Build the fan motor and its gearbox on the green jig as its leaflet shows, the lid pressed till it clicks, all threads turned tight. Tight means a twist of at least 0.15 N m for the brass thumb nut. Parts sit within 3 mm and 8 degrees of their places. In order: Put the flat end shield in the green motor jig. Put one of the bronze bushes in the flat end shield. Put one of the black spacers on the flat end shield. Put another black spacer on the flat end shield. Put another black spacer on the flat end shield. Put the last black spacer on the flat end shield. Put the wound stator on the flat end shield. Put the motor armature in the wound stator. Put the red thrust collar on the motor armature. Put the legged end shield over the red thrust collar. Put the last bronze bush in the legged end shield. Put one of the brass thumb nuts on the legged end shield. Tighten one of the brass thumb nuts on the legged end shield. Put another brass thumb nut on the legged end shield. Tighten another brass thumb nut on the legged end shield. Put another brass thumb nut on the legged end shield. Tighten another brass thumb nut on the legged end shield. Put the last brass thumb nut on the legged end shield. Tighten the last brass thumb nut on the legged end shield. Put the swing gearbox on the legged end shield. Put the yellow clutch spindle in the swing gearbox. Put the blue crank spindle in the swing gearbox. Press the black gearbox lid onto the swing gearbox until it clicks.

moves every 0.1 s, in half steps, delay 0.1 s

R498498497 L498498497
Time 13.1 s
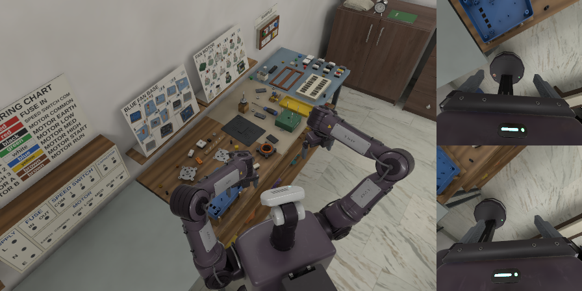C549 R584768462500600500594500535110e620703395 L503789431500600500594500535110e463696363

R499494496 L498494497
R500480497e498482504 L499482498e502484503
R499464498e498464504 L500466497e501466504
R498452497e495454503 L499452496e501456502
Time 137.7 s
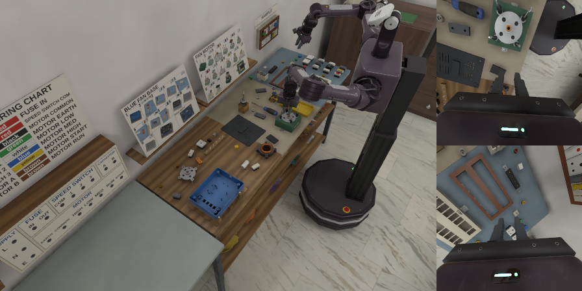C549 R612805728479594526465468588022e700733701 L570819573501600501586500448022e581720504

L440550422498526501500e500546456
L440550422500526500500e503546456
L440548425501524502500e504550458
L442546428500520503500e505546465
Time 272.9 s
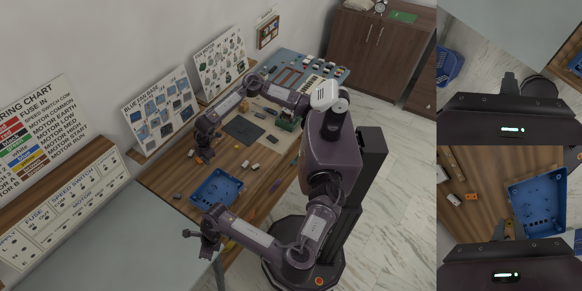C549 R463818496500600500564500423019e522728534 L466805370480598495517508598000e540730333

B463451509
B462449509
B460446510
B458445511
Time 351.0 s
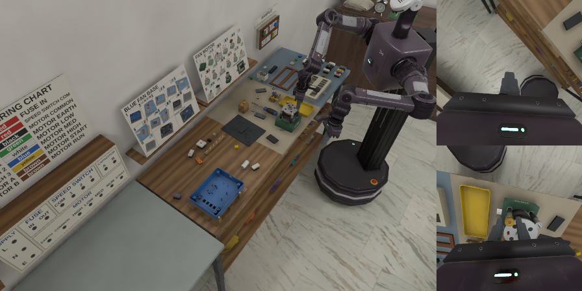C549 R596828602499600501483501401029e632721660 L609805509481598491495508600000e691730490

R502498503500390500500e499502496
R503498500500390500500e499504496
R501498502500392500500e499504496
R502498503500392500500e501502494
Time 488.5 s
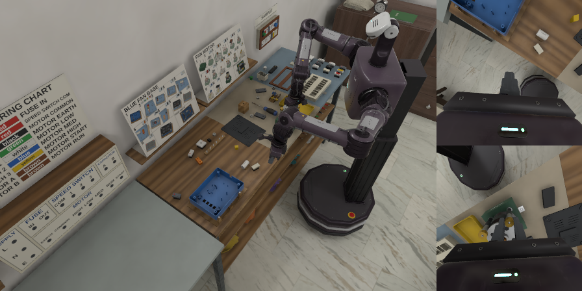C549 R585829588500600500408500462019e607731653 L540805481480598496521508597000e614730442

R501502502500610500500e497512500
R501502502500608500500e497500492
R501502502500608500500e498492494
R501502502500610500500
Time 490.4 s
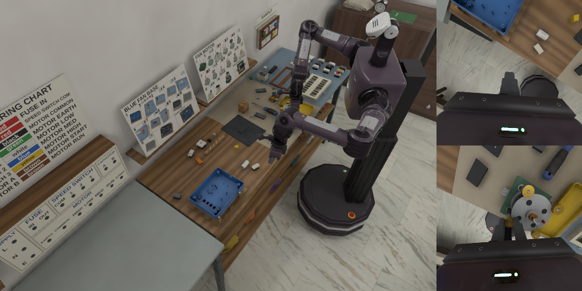C549 R585829588501600500508500600019e607733653 L540805481480598496521508597000e614730442

hold
R501500502500498500510
hold
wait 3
R504498502
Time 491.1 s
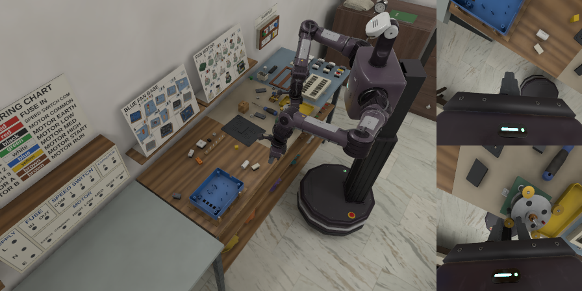C549 R585829588501600500508500600029e607733653 L540805481480598496521508597000e614730442

hold
R503500500498464501500
R503502500500420503500
R503500500501396502500e497480490
R503498500500390500500
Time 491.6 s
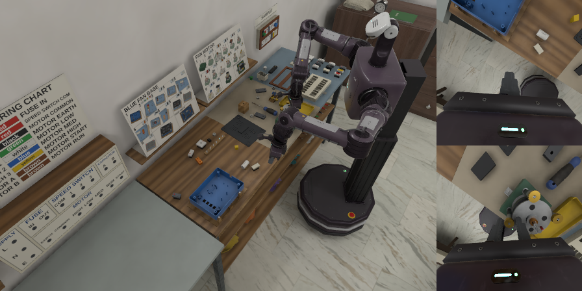C549 R585829588500600500469500595029e607731652 L540805481480598496521508597000e614730442

R503498500500390500500e500476490
R504500502500390500500
R502498503500390500500
R501498502500390500500e500476486
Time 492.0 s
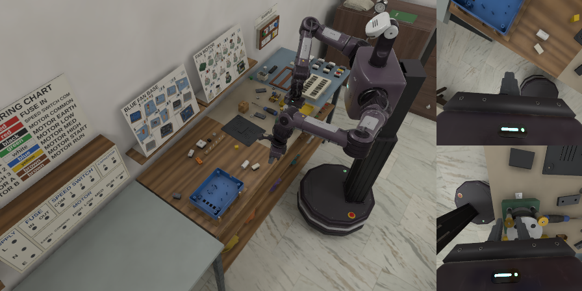C549 R585829588500600500409500541029e607726650 L540805481480598496521508597000e614730442

R503500500500390500500
R503500500498390501500e501476484
R504498502498392501500
R502498503498392501500
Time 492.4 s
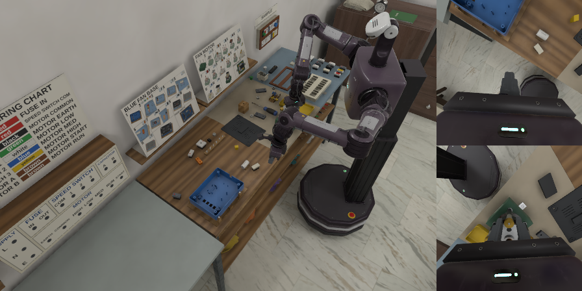C549 R585829588500600500409500459029e608721647 L540805481480598496521508597000e614730442

R501498502500390500500e502474482
R501498502501390502500
R501498502498390501500
R503500500498390501500e503476480
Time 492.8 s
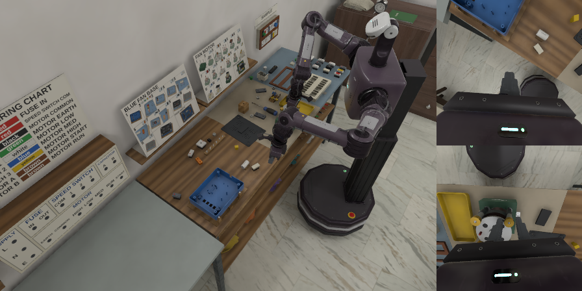C549 R585829588500600501459501409029e608716645 L540805481480598496521508597000e614730442

R502500503500390500500e501490487
R502498503500392500500
R503498500500392500500e497506502
R503498500498390501500
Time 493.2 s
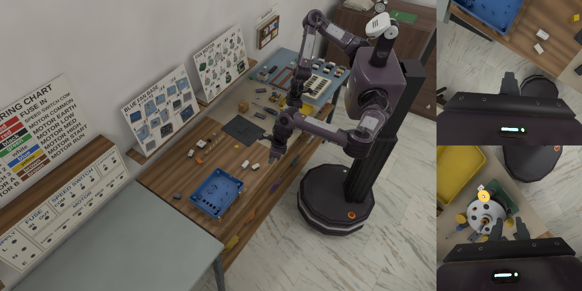C549 R585829588500600500549500413029e609713642 L540805481480598496521508597000e614730442

R502500503498390501500e498506501
R502500503500390500500
R503500500500390500500e498502497
R503498500498390501500e499502498
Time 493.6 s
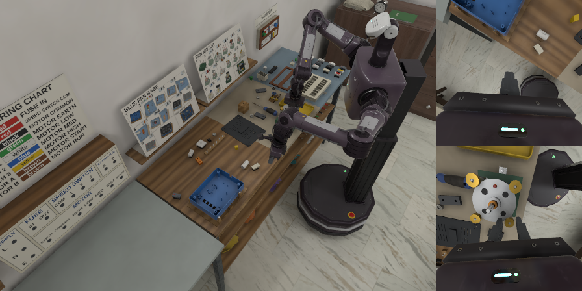C549 R585829588500600500597500478029e609713642 L540805481480598496521508597000e614730442

R502498503500392500500e498506504
R502498503500392500500
R501500502500390500500
R503500500498390501500
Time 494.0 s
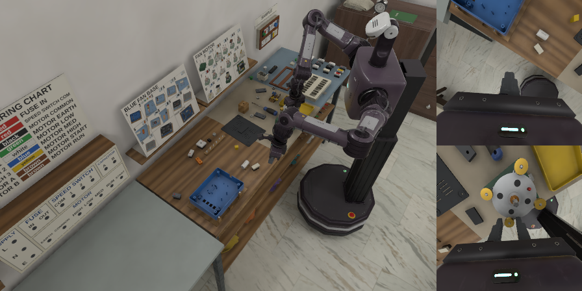C549 R585829588500600500582500557029e609712641 L540805481480598496521508597000e614730442

R503498500498402501500
R501498502500420500500
R503500500500430500500e506472464
R503498500500448500500e512454445
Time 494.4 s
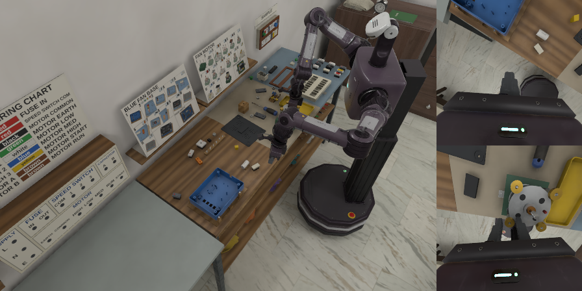C549 R585829588501600500527500596029e610706636 L540805481480598496521508597000e614730442

R502498503501476502500
hold
hold
hold
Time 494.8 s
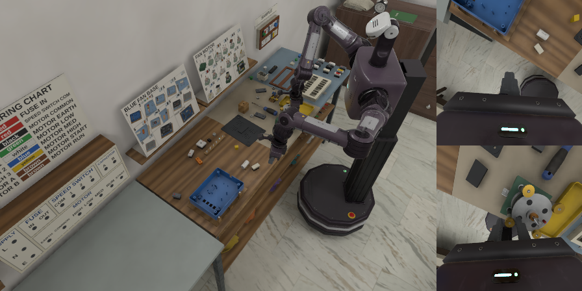C549 R585829588500600500510500600029e611702631 L540805481480598496521508597000e614730442

hold
R503498500500500500471
hold
hold
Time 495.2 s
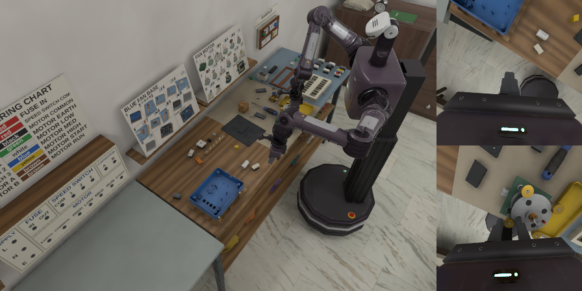C549 R585829588500600500510500600029e611702631 L540805481480598496521508597000e614730442

hold
hold
hold
R501498502498508501500
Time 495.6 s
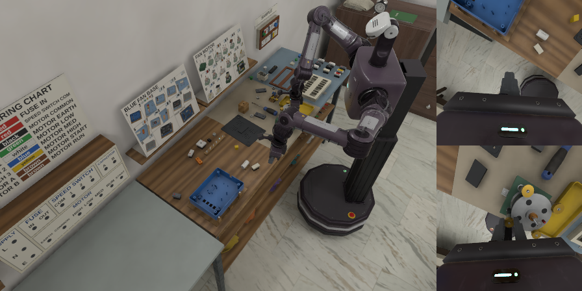C549 R585829588500600500510500600019e611702631 L540805481480598496521508597000e614730442

R501498502498546501500
R501500502500586500500
R502500499500606500500e483552552
R501500502498610501500e483564559
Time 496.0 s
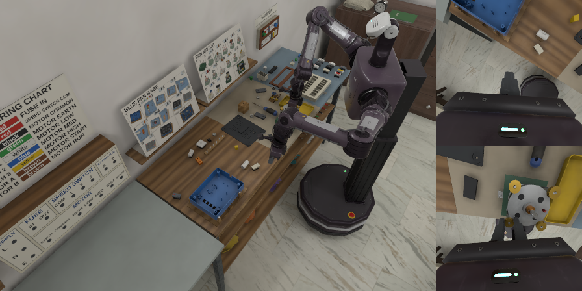C549 R585829588500600501560499580019e610708638 L540805481480598496521508597000e614730442

R501500502497608500500
R501500502498610501500
R501500502500610500500
R501500502500610500500
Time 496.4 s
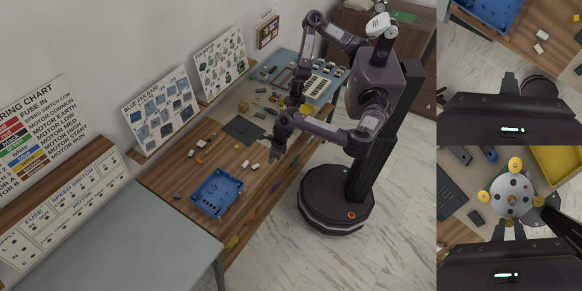C549 R585829588500600500598500520019e608715644 L540805481480598496521508597000e614730442

R501500502500610500500
R501500502500610500500e495524511
R501500502500608500500
R501500502500608500500
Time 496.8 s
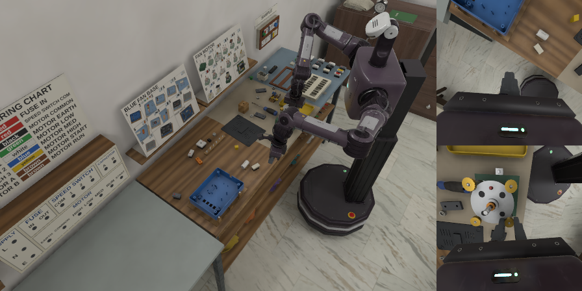C549 R585829588500600500581500441019e607721648 L540805481480598496521508597000e614730442

R501500502500610500500
R501500502500610500500e495522503
R501500502500610500500e497510500
R501500502500610500500
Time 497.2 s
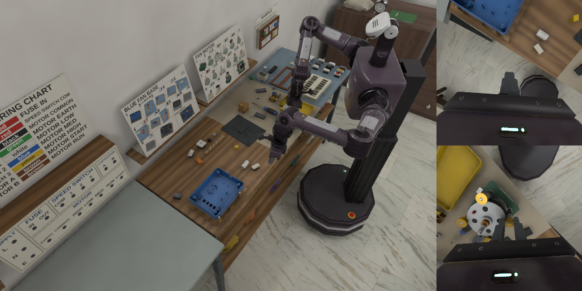C549 R585829588500600500500500400019e607727650 L540805481480598496521508597000e614730442

R501500502500610500500e497518502
R501500502500608500500
R501500502500608500500
R501500502500610500500e498520504
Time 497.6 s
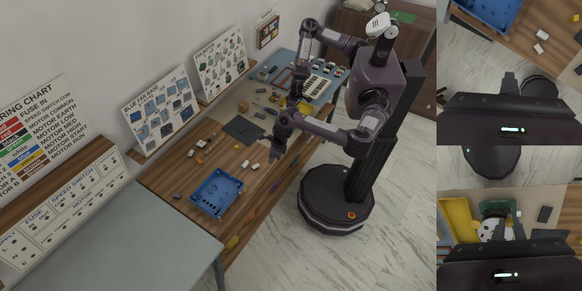C549 R585829588500600500434500425019e607730652 L540805481480598496521508597000e614730442

R501500502500610500500e499498498
R501500502500610500500e499496498
R501500502500608500500
R501500502500608500500e498508501
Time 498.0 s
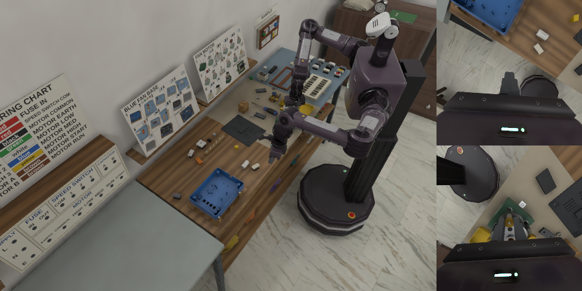C549 R585829588500600500400500509019e607733653 L540805481480598496521508597000e614730442

R501500502500610500500e498502497
R501500502500610500500e498492494
R501500502499610498500
R501500502499610498500e500512503
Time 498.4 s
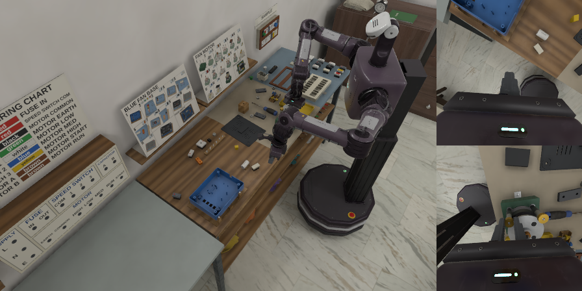C549 R585829588500600500439500579019e607733653 L540805481480598496521508597000e614730442

R501500502500610500500
R501500502500600500500
R501500502500564500500
hold
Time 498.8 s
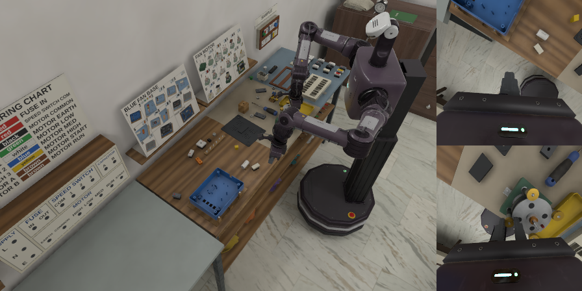C549 R585829588500600500503500600019e607736654 L540805481480598496521508597000e614730442

hold
hold
R501500502500500500510
hold
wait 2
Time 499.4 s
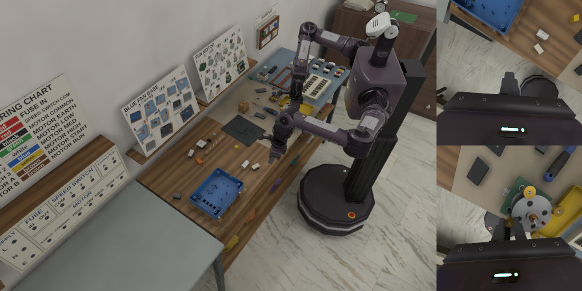C549 R585829588500600500505500600027e607736654 L540805481480598496521508597000e614730442

R503500500
hold
R506500501500476500500
R504500502500432500500e499482496
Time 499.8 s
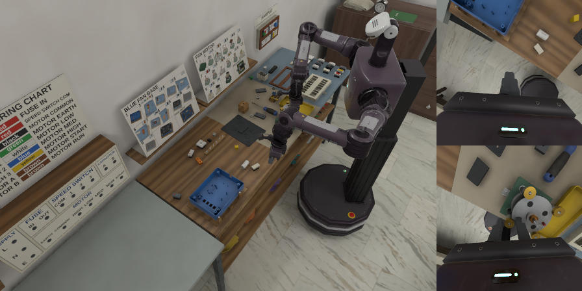C549 R585829588500600500498500600029e607736654 L540805481480598496521508597000e614730442

R501498502498402501500
R501498502498392501500
R503500500500392500500e499478491
R503500500501392502500
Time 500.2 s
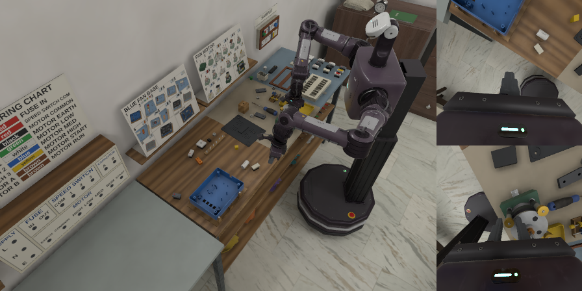C549 R585829588500600500435501576029e607733653 L540805481480598496521508597000e614730442

R501498502500392500500
R504498502500392500500e500478490
R501498502498392501500
R502500503500392500500e501476487
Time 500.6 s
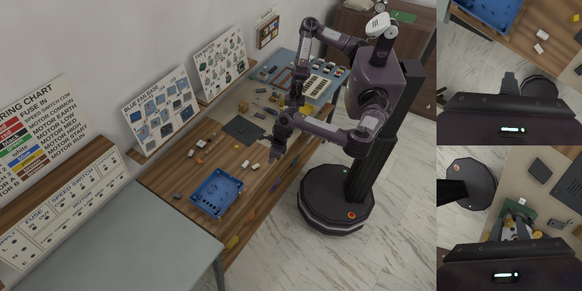C549 R585829588500600500400500505029e607728651 L540805481480598496521508597000e614730442

R504500502500392500500
R503498500498392501500
R503498500498392501500e501474484
R502498503501392502500
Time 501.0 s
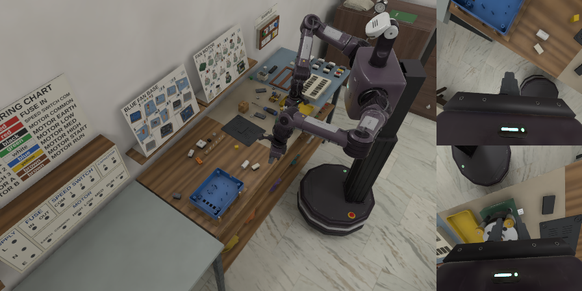C549 R585829588501600500436500423029e607721648 L540805481480598496521508597000e614730442

R501498502501392502500
R501500502500392500500e503478483
R501500502498392501500
R503498500498392501500e505472479
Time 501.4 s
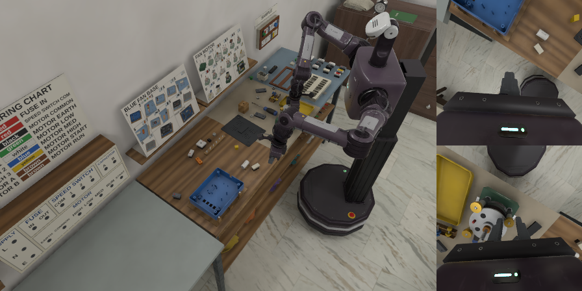C549 R585829588500600500513500401029e608716644 L540805481480598496521508597000e614730442

R504498502500392500500e500488490
R502498503500392500500
R501500502500392500500e497506502
R501500502500392500500
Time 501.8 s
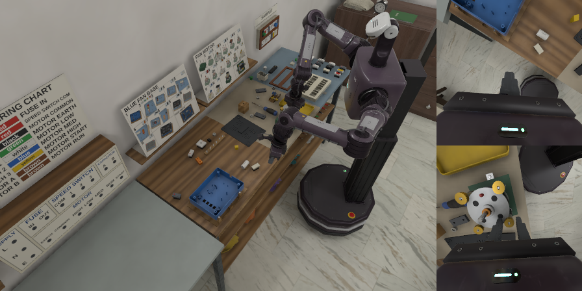C549 R585829588500600500581500442029e608714642 L540805481480598496521508597000e614730442

R504500502500392500500e499502498
R503498500500392500500e498504501
R503498500500392500500e498504501
R501498502498392501500e500504503
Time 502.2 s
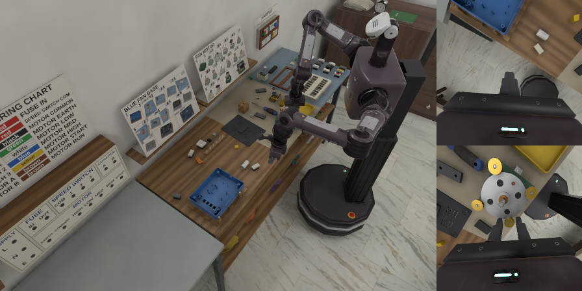C549 R585829588500600500598500520029e608714642 L540805481480598496521508597000e614730442

R502500503500416500500
R504500502500460500500
R503498500500490500500
hold
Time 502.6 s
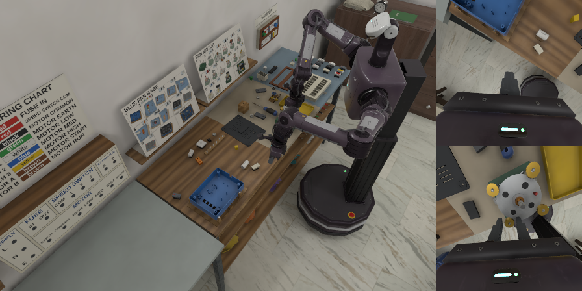C549 R585829588500600500583500555029e609713642 L540805481480598496521508597000e614730442

hold
R502500503500500500471
hold
hold
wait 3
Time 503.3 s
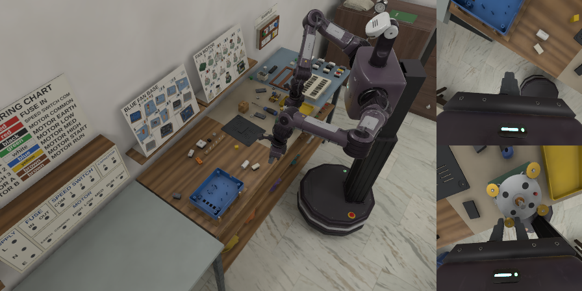C549 R585829588500600500583500555020e609713642 L540805481480598496521508597000e614730442

hold
hold
R501498502500526500500
R501498502500570500500
R501498502500600500500
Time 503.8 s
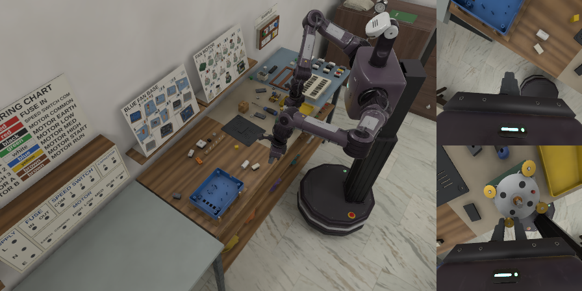C549 R585829588500600500594500534020e608715644 L540805481480598496521508597000e614730442

R501498502498608501500
R503500500498610501500e496524515
R502500499500610500500
R501500502502608499500
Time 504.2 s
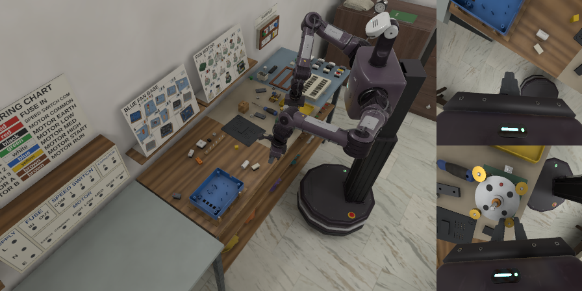C549 R585829588500600500589500454019e607720647 L540805481480598496521508597000e614730442

R501500502500610500500
R501500502500612500500
R502500503500610500500e496522505
R504500502500608500500
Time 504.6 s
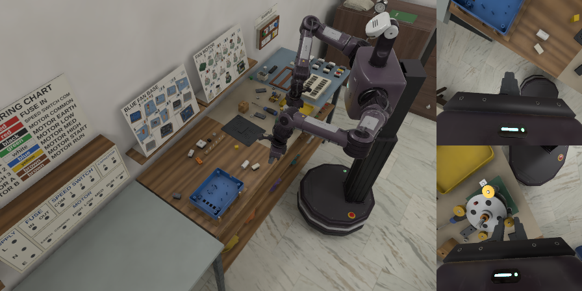C549 R585829588500600500526500403019e607726650 L540805481480598496521508597000e614730442

R504500502500608500500
R503500500500610500500
R503500500500610500500e497520502
R503498500500610500500
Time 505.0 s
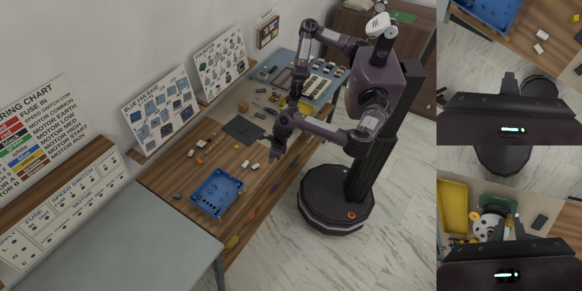C549 R585829588500600500447500415020e607731652 L540805481480598496521508597000e614730442

R503498500500610500500e499504498
R501498502500586500500e499492496
R501498502500542500500
hold
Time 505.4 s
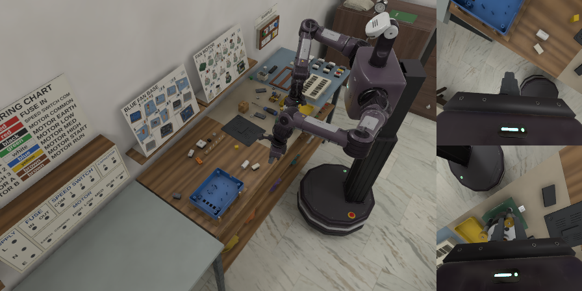C549 R585829588500600500409500460020e607731652 L540805481480598496521508597000e614730442

hold
R503500500500500500510
R503500500500500500509
hold
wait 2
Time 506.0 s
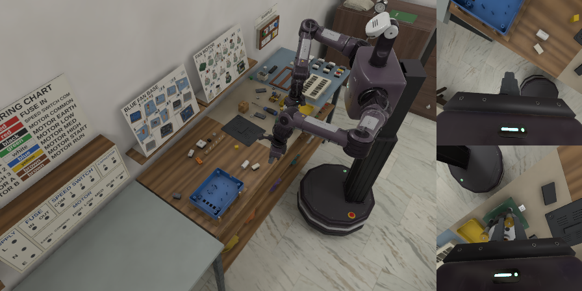C549 R585829588500600500408500460029e607731652 L540805481480598496521508597000e614730442

hold
R502498503500504500500
R502498503500532500500
R501498502498560501500
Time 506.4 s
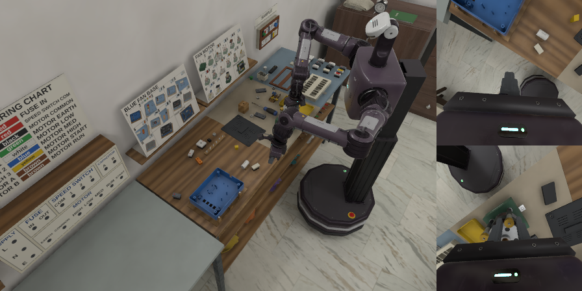C549 R585829588500600501407501464029e607731652 L540805481480598496521508597000e614730442

R501500502498572501500e500502500
R504500502500576500500e499486491
R503498500500576500500
R503498500500570500500
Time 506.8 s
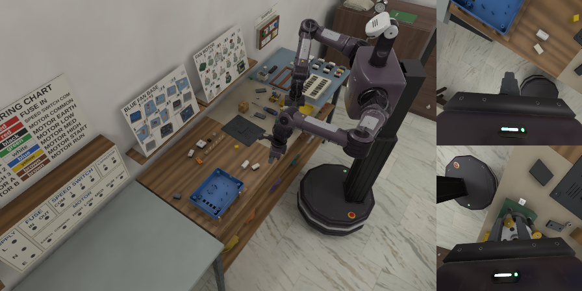C549 R585829588500600500402500518029e607731652 L540805481480598496521508597000e614730442

R502500503500544500500
hold
hold
hold
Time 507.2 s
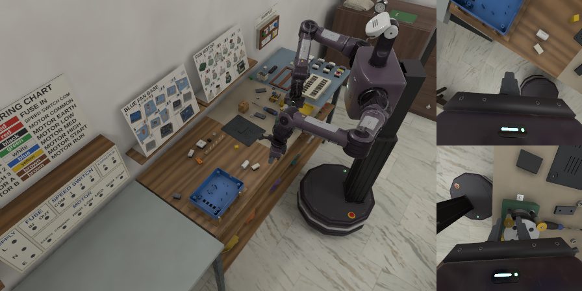C549 R585829588500600500410500543029e607733653 L540805481480598496521508597000e614730442

R503498500500500500500
hold
R501492502
R501478502e503478498
R496458505e509454496
R484440512500504500500e517448503
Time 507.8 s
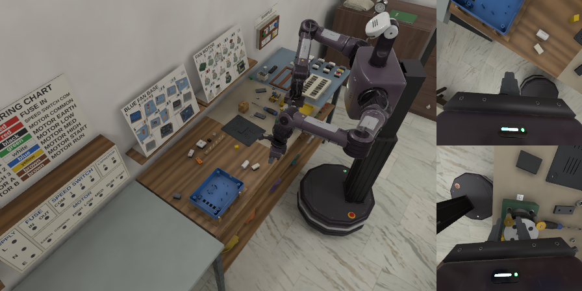C549 R585827588500600500410500544029e607731653 L540805481480598496521508597000e614730442

R459450525497512500500e517468510
R430482540494520502500
R414510549495526503500
R411522551493532505500
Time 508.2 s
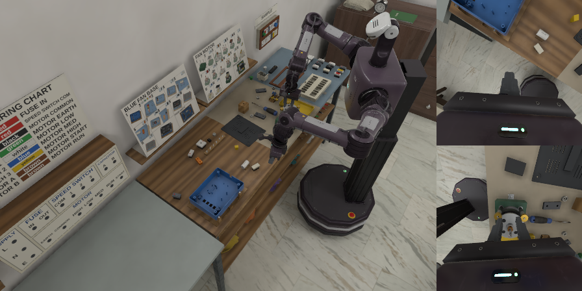C549 R573819594499600498415500553029e611725656 L540805481480598496521508597000e614730442

R410526549493534505500
R410526549495534506500
R413524547496534508500
R412524548496534508500
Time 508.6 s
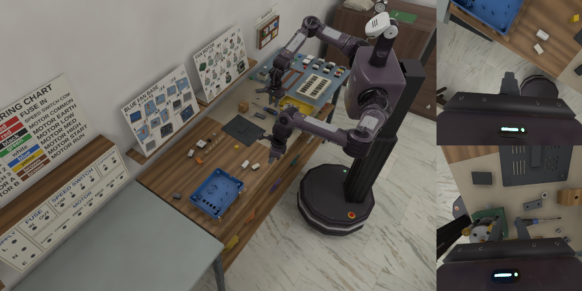C549 R553825605495600494432501573029e609732656 L540805481480598496521508597000e614730442

R412530548494534509500
R413538547494534509500
R427548542496530508500
R446562531497524507500
